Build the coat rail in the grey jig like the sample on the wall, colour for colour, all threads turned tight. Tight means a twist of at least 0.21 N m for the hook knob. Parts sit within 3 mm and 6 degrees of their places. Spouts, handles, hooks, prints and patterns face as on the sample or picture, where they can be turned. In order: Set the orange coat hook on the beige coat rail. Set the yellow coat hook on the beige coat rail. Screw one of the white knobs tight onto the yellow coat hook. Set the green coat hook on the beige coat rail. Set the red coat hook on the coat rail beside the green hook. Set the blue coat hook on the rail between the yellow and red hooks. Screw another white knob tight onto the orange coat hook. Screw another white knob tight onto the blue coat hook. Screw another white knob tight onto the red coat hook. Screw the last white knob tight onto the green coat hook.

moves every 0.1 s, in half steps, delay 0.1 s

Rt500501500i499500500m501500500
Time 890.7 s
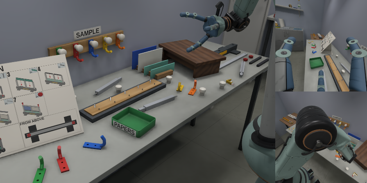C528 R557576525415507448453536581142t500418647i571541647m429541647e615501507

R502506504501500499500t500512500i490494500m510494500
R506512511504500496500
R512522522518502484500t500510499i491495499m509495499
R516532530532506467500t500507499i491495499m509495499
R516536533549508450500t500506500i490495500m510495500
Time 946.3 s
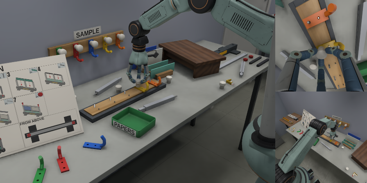C528 R506647560500600500479500402026t500480646i519510647m482511646e563542510

R497500500501614499500i487495494
R497500500501614499500
R497500500501616499500
R499500501501616501500
R499502501501616501500
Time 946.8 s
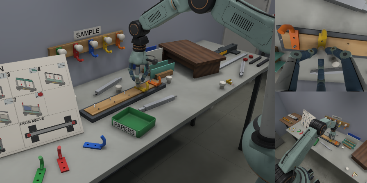C528 R506647560501600500404500471026t500480646i519510646m482510646e563542510

R500502500501616499500
R499500501501616499500
R499500501500614500500
R499502501501614501500
R499502501503614500500i487496495
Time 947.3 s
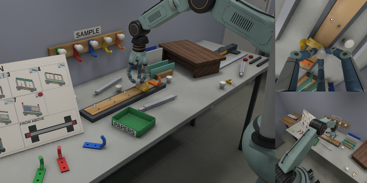C528 R506647559500600500429500571026t500480646i519510646m481510646e563542510

R499500501501616499500
R499502501500614500500
R499502501501616501500
R500500503503616500500
R500500503501616499500
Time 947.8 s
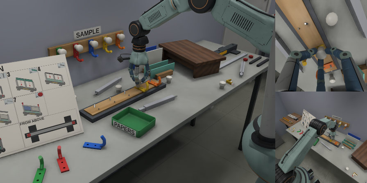C528 R506647559500600500528500596026t500480646i518510646m481510646e563542510

R499502501500614500500
R500502500500616500500
R500500500501614499500
R500502500501614499500i489494495m512494494
R500502500503616500500
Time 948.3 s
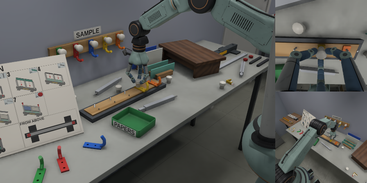C528 R506647560500600500598500521026t500480646i517511646m480510647e563542510

R500500500501606499500
R500500500500568500500
R500500500500524500500
R500500500500504500500t500507497i490495496m510494496
Rt500506498i492496497m509495497
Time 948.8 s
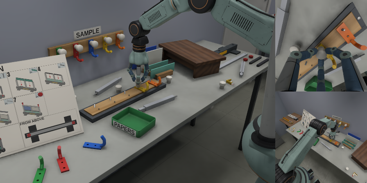C528 R506647560500600500587500450026t500480646i518511646m481510646e563542510

Rt500504499i494497498m506496498
Rt500502499i498499499m502499499
R500500500t500499500i501500500m499500500
R500498500500494500500t500497500i502501500m498501500
R500498500500484500500t500496500i503502500m497502500
R500496500500458500500
R500496500500428500500t500497500m499501500
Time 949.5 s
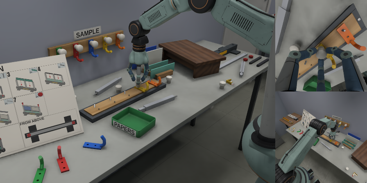C528 R506647560500600500589500455032t500477647i521512647m478512647e563542510

R500498500499406501500i501501500
R500500500499394501500
R500500500500388500500
R500500500500386500500
R500500500499386501500
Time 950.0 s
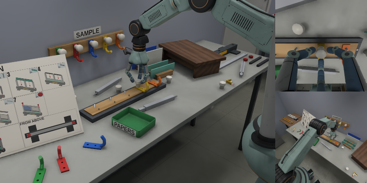C528 R506647560500600500592500538036t500474647i522514647m477513647e563541509

R500500500499386501500
R500500500500384500500
R500500500500386500500
R500500500497386500500
R500500500497386500500
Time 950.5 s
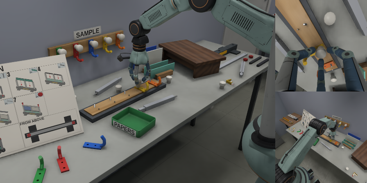C528 R506647560500600501512499599036t500474647i522514647m477513647e563541509

R500500500500386500500
R500500500500386500500
R500500500499388501500
R500500500499388501500
R500500500500384500500
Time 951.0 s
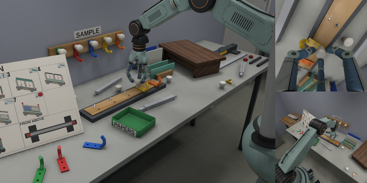C528 R506646560500600500419500558036t500474647i522514647m477513647e563541510

R500500500500386500500
R500500500499388499500
R500500500499388499500
R500500500499386501500
R500500500499386501500
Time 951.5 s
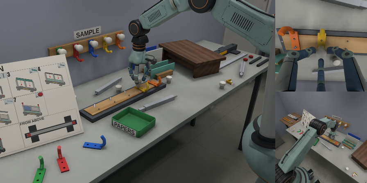C528 R506646560500600500410500457036t500474647i522514647m477513647e563542510

R500500500500386500500
R500500500500386500500
R500500500500386500500
R500500500499386501500
R500502500499386501500
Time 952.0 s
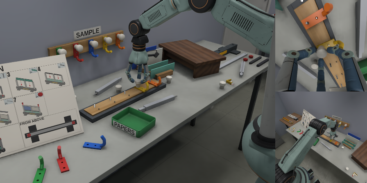C528 R506646560500600500494500400036t500474647i522514647m477513647e563541510

R500504500500394500500
R500504500500434500500
R500500500500476500500
R500500500
hold
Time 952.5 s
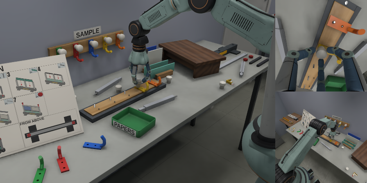C528 R506647560500600500562500421036t500474647i522514647m477513647e563542510

Rt500505500i495497500m505498500
hold
R500502500t500505500i495497500m505497500
R500502500500504500500t500505500i499499499m501499500
R500502500500512500500t500501500i497498499m502499499
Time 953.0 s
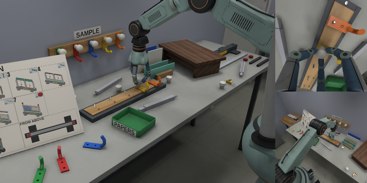C528 R506647560500600500561500421028t500479647i520512648m481511647e563542510

R500504500500536500500t500507497i488493495m511494495
R500502500500558500500t500514493i480488490m519489490
R500502500500556500500t500518490i475486485m523486486
R500502500500542500500i475487485
R500500500500522500500
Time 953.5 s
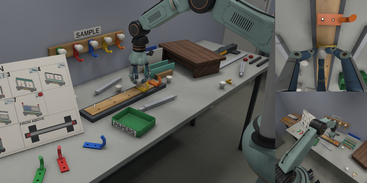C528 R506647560500600500528500404025t500481646i519510647m483511646e563542510

Ri475488486
hold
hold
R500500500500540500500
R500500500501582499500
R500500500501596499500
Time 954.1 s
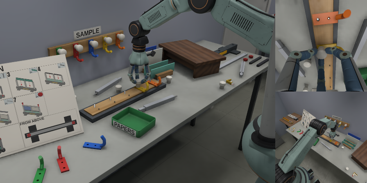C528 R506647560500600500511500401025t500481646i519510647m483510646e563542510

R500500500500590500500
R500500500500558500500
hold
Rt500512495i481492491m515490492
hold
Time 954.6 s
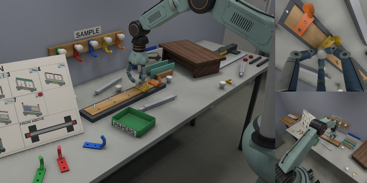C528 R506647560500600500451500413025t500481646i519510647m483510646e563542510

R499500499500506500500
R500500500500542500500
R500502500501578499500
R499502501501596499500t500513494i481493491
R499500501501590499500t500515493i479491489m518490490
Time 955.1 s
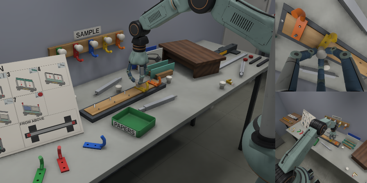C528 R506647560500600500428500431025t500480646i519510647m482510646e563542510

R500500500501558501500t500517492i477490488m520489489
R497502500501520501500t500518491i475489486m522487487
hold
Rt500516492i477490488m520489489
R499500501500506500500t500518491i475489486m522488487
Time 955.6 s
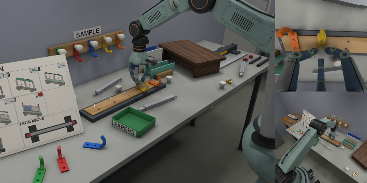C528 R506647560500600500405500469025t500480646i518510647m483510646e563542510

R499500501500542500500
R497502500500580500500
R497502500501598499500
R497500500501596499500
R497500500500560500500
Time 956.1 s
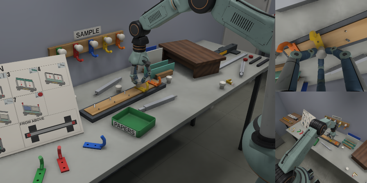C528 R506647560500600500402500518025t500480646i518510647m483510646e563542510

hold
hold
hold
R499502501500542500500
R499502501503584500500
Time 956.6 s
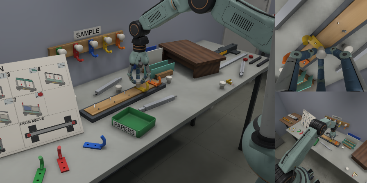C528 R506647559500600499410500543025t500480646i518510646m482510646e563542510

R497502500503602500500
R497502500500596500500
R499502501500560500500
hold
hold
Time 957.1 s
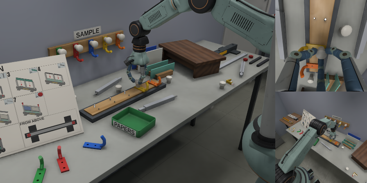C528 R506648559500600500463500593025t500480646i518510646m482509646e563542510

hold
R499502501500542500500
R499502501500586500500
R499502501501600499500
R499502501501594499500
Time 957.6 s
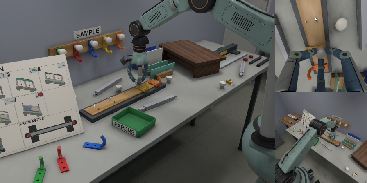C528 R506648559500600500496500600025t500480646i518510646m482510646e563542510

R499502501500560500500
hold
R499502501500504500500
hold
hold
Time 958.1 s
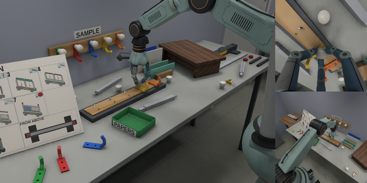C528 R506648559500600500540500592025t500480646i518510646m482510646e563542510

R499502501500542500500
R499502501503584500500
R499502501503600500500
R499502501500594500500
R500502503500558500500
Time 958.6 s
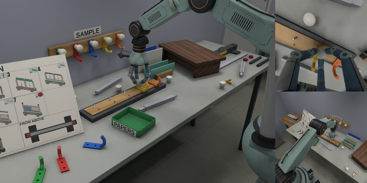C528 R506648559500600501579500561025t500480646i518511646m482510646e563542510

R500502503500522500500
hold
hold
R499502501501540499500
R499502501501584499500
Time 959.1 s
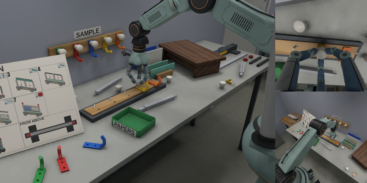C528 R506648559500600500593500538025t500480646i518511646m482510646e563542510

R500502503500602500500
R501502501500596500500
R501502501501560499500
Rt500518491i476489487m524489487
hold
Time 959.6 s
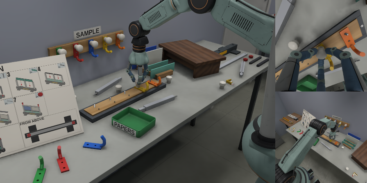C528 R506648559500600500594500465025t500481646i518511646m482510646e563542510

R500502500500500500500
hold
Rt500514494i481491491m518491491
R500500500t500505498i493497497m506497497
Rt500499500i501500500m499500500
R500498500500494500500t500497500i502501500m498501500
R500498500500484500500t500495500i503502500m497502500
R500496500499458501500
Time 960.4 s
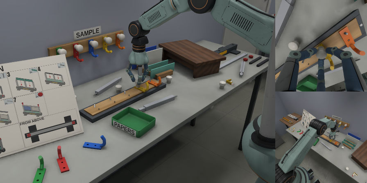C528 R506647559501600500594500466030t500478646i520512647m480511647e563542510

R500496500499428501500t500498500i502501500
R500498500500408500500t500499500m499501500
R500500500500396500500t500499500i501500500
R500500500499390501500
R500500500499388501500
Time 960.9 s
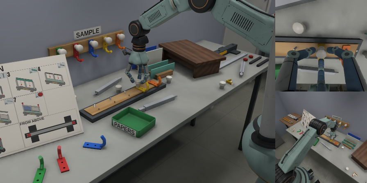C528 R506647559500600500591500542036t500474646i522513647m478513647e563541509

R499500501499390501500t500499500
R499500501500390500500
R500500500500390500500
R501500499497388500500
R500500500497390500500
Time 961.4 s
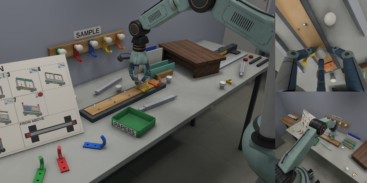C528 R506647559500600500511500599037t500473646i522513647m478513647e563541509

R500500500500390500500
R500500500500388500500
R500500500499390501500
R500500500499392501500
R500500500500390500500
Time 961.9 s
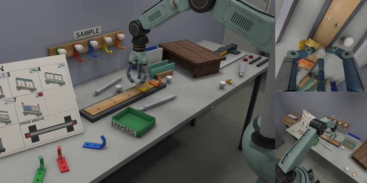C528 R506647559500600500420500560037t500473646i522513647m478513647e563541510

R500500500500388500500
R500500500499388499500
R500500500499388499500
R500500500499390501500
R500500500499390501500
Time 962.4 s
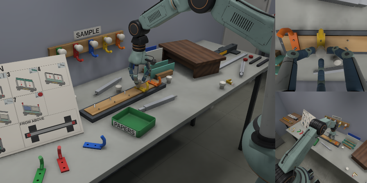C528 R506647560500600500408500462037t500473646i523513647m478513647e563542510

R500500500500388500500
R500500500500390500500
R500500500499390501500
R500500500499390501500
R500502500500388500500
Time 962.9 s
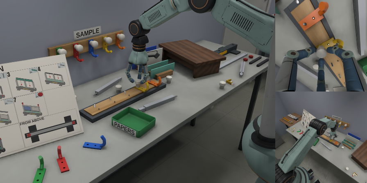C528 R506647560500600500486500401037t500473646i523513647m478513647e563542510

R500502500500390500500
R500504500500398500500
R500502500500436500500
R500500500500478500500
R500500500
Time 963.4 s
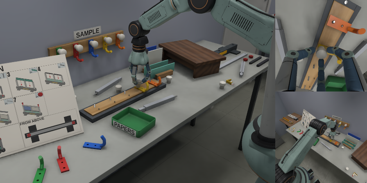C528 R506647560500600500561500421037t500473646i522513647m478513647e563542510

hold
Rt500504500i495497499m504497500
hold
R500502500t500504500i495497500m504497500
R500502500500504500500t500504500i500499500m505497500
R500502500500512500500t500504501m501500500
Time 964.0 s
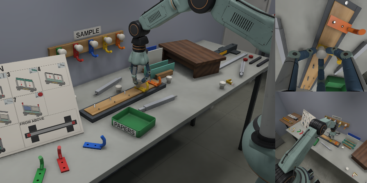C528 R506647560500600500562500421029t500477646i520512647m480511647e563542510

R500502500500536500500t500499500i498499499m502499499
R500502500500560500500t500506497i488494495m510494495
R500502500500566500500t500513493i480490490m518488490
R499500501500564500500t500518491i475487486m523485486
R499500501500562500500t500512494i482492491m516490491
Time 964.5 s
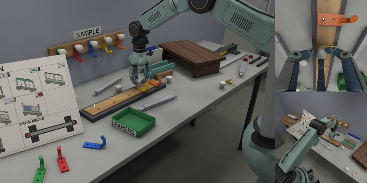C528 R506648559500600500534500406026t500479646i519510647m482511647e563542510

R500500500501556499500t500511495
R500500500501534499500t500513494i480491490m518489490
R500500500500512500500t500512495i482492492m516490492
hold
hold
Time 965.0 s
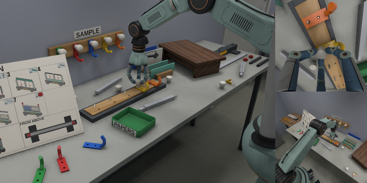C528 R506648559500600500490500401025t500480646i519510646m483510646e563542510

R500500500500540500500
R499500501501580499500
R499500501501596499500t500513494i481492490m517490490
R500500500501590501500t500515493i479490489m519488489
R500500500501558501500t500516492i476489487m521487487
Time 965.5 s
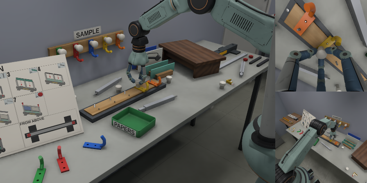C528 R506648560501600500446500416025t500479646i519510647m483510646e563543510

R500500500500522500500t500515493i478491489m519488489
Ri479491489m518488489
Rt500516492i477490487m520487487
R500500500500506500500t500517492i476489487m521486487
R500500500501540499500
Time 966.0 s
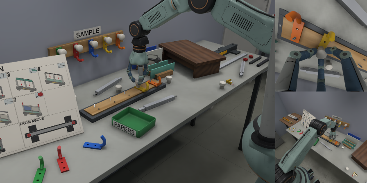C528 R506648560500600500426500433025t500480646i519510646m483510646e563542510

R500500500501576499500
R500500500500594500500
R500500500500590500500
R499500499500558500500i475491486
hold
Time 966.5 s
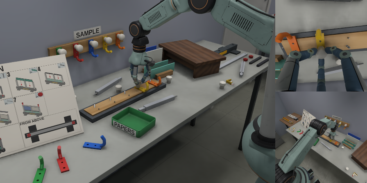C528 R506648560500600500401500489025t500479646i520508646m484511646e563542510

R499500499500504500500t500518491i473493486m518484487
hold
R499500499500504500500i473494486m518483487
R499500499500522500500
R499500499501542499500i473495486m518482487
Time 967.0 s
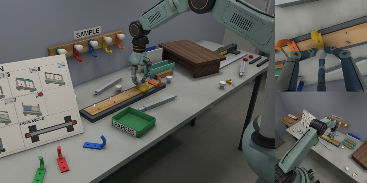C528 R506648560500600500400500502025t500479646i520508646m484511646e563542510

R499500499501552499500
R499500499500548500500i472496486m517481487
R500500500500530500500
hold
R497500500500504500500t501518491i471498487m516478487
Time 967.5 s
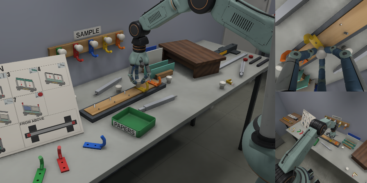C528 R506648560500600500407500536025t500480646i520507646m485512646e563542510

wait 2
Rt501513494i478496490m515485490
R500498500t500505498i492499497m504494497
Rt500499500i501501500m499500500
R497496500t500497500i502502500m497501500
R499488501t500495500i504503500m496502500
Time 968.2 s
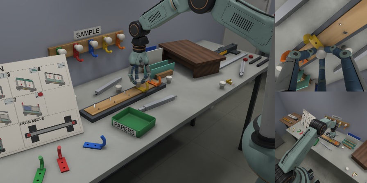C528 R506648560500600500407500536028t500478646i522507646m483513647e563542510

R500474497t500494500i504506500m493502500
R497452489i503505500m494501500
R490436475t500498500i501504500
R479444449500500503500
R470468424500502503500
